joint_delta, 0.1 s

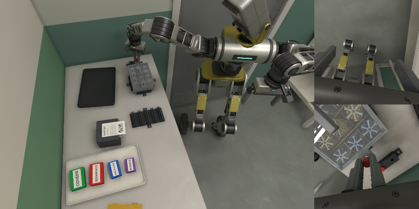R joints 144 38 74 111 56 59 -134, -23 -578 117, 0 0 -100, -20 -98 0, 14. L joints 127 10 -96 79 -55 98 -111, 404 -7 300, 0 0 -100, 0 -100 0, 110. Torso joints 330. Base. Camera 898 -399 934, -58 -3 -81, -7 100 1

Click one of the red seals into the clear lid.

R503512510501509484494486 B500500500
